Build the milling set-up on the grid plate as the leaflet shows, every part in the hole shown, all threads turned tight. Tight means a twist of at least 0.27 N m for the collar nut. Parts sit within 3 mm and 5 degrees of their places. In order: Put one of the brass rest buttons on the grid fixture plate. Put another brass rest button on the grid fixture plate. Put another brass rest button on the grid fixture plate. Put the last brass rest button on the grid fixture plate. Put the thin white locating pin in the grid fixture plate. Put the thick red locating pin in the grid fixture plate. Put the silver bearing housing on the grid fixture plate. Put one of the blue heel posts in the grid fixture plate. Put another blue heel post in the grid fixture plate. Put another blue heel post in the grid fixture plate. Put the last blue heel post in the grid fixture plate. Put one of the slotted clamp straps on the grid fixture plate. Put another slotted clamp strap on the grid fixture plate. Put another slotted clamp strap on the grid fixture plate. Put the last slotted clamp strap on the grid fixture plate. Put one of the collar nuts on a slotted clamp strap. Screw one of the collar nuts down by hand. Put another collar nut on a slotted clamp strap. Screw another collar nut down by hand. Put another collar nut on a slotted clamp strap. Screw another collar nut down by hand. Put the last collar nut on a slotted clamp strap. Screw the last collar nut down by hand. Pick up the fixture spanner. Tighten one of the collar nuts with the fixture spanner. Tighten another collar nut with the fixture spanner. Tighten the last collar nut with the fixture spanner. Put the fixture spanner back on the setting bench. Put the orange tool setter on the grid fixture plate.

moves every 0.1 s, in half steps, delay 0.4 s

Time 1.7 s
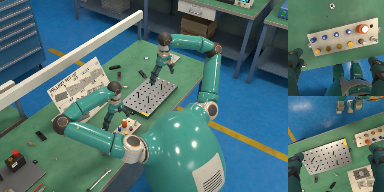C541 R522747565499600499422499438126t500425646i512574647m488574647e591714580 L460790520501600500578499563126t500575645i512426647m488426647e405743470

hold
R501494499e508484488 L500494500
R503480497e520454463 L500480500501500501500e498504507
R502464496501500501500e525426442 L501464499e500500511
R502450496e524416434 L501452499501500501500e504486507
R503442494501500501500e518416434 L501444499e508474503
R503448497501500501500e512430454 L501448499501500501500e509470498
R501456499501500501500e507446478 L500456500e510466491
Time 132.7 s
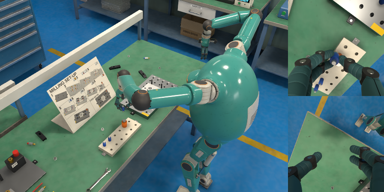C541 R606792688501600500495500400056t500463645i512535647m488535646e677713682 L468799560496600501599504490007t500512645i512488647m488489646e493722490

L535532590
L528554575
L520564546
L508562519
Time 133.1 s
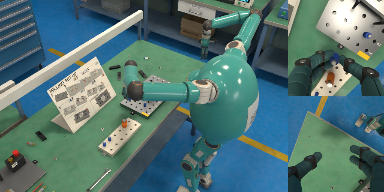C541 R606792688501600500495500400056t500463645i512535647m488535646e677713682 L477799583496600501599504490007t500512645i512488647m488489646e487724509

L501538504
hold
hold
hold
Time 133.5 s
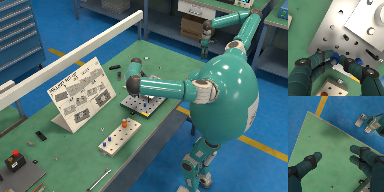C541 R606792688501600500495500400056t500463645i512535647m488535646e677713682 L484809599496600500599504491007t500512645i512488647m488489646e485731526

L500500500
L500502500
L499504502
L499506502
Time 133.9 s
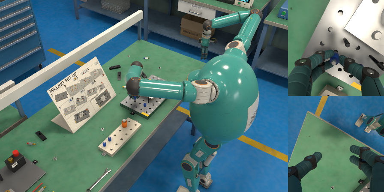C541 R606792688501600500495500400056t500463645i512535647m488535646e677713682 L484814600496600501599504491007t500512645i512488647m488489646e485734527

L500506500
L500506500
L500506500
hold
L500504500
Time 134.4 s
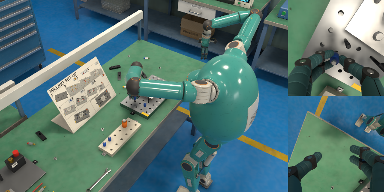C541 R606792688501600500495500400056t500463645i512535647m488535646e677713682 L484815600496600501599504491007t500512645i512488647m488489646e485734528

L500506500
L502506499
L500506500
L500508500
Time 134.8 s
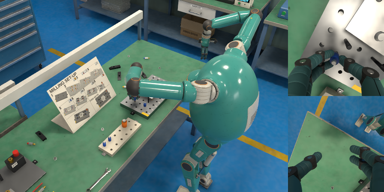C541 R606792688501600500495500400056t500463645i512535647m488535646e677713682 L484816600496600501599504491007t500512645i512488647m488489646e485735528

L500508500
L500508500
hold
L500504500
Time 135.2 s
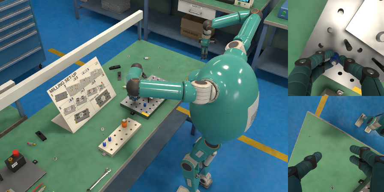C541 R606792688501600500495500400056t500463645i512535647m488535646e677713682 L484818600496600501599504491007t500512645i512488647m488489646e485736528

hold
L500504500
hold
L500506500
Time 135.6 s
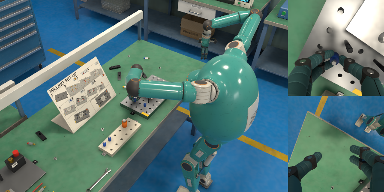C541 R606792688501600500495500400056t500463645i512535647m488535646e677713682 L484819600496600501599504491007t500512645i512488647m488489646e485737528

hold
L500500500
hold
L498500501
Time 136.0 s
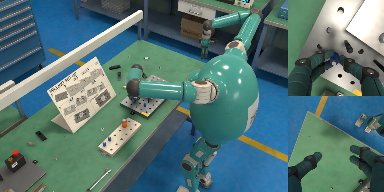C541 R606792688501600500495500400056t500463645i512535647m488535646e677713682 L484820600496600501599504491007t500512645i512488647m488489646e485737528

hold
hold
L500500500
Lt500491496i500510496m500507497
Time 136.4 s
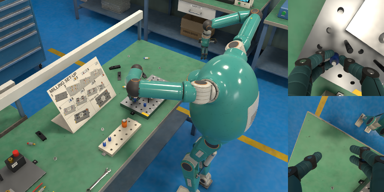C541 R606792688501600500495500400056t500463645i512535647m488535646e677713682 L484820600496600501599504491006t500512645i512488647m488489646e485737528

Lt500497499i500503499m500502499
Lt500501500i500499500m500499500
Lt500502500i500498500m500498500
Lt500503500i500497500m500497500
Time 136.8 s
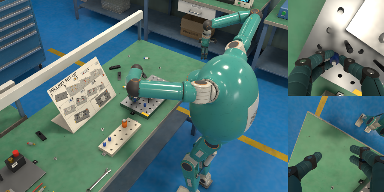C541 R606792688501600500495500400056t500463645i512535647m488535646e677713682 L484820600496600501599504491007t500512645i512488647m488489646e485737528

Lt500504500i500496500m500496500
Lt500509499i500490499m500489500
Lt500507499i500492499m500492500
Lt500505500
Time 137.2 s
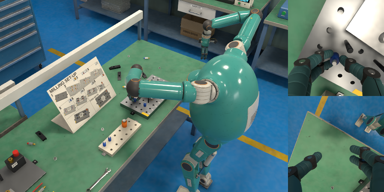C541 R606792688501600500495500400056t500463645i512535647m488535646e677713682 L484820600496600501599504491011t500515646i512487647m488487646e485737528

Li500498500
hold
hold
L500470500
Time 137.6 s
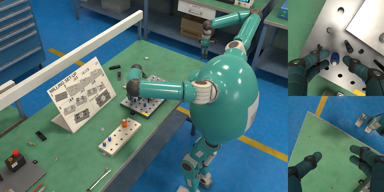C541 R606792688501600500495500400056t500463645i512535647m488535646e677713682 L484820600496600501599504491027t500523645i512478646m488478646e485737528

L499440496
L492428479
L484434459
L470456434
L462482413
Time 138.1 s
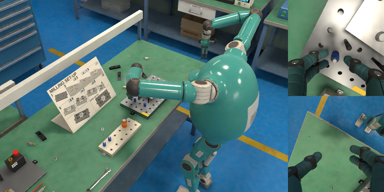C541 R606792688501600500495500400056t500463645i512535647m488535646e677713682 L484815600496600501599504491029t500524645i512477647m488478646e485736528

L460496406500500500500
L459500404
L459500404e520484421
L459500404
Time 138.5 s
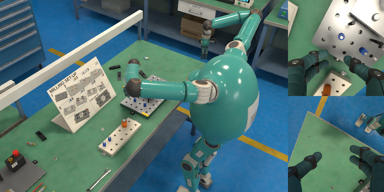C541 R606792688501600500495500400056t500463645i512535647m488535646e677713682 L479803588496600501599504491029t500524645i512477647m488478646e486728517

L460500406
L459500404
L457500404
L457500404
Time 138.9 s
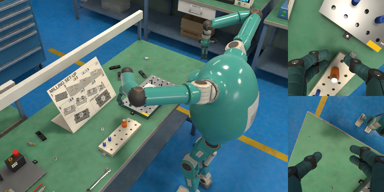C541 R606792688501600500495500400056t500463645i512535647m488535646e677713682 L470803567495600501599505491029t500524645i512477647m488478646e489725498

L460500406
L460502406
L458512406
L462522413
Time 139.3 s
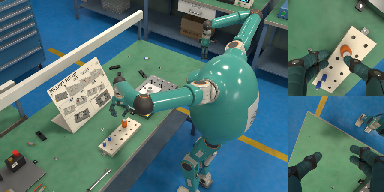C541 R606792688500600500495500400056t500463645i512535647m488535646e677713682 L460803545495600501599505491029t500524645i512477647m488478646e496723483

L473536437
L483544465
L492530486
hold
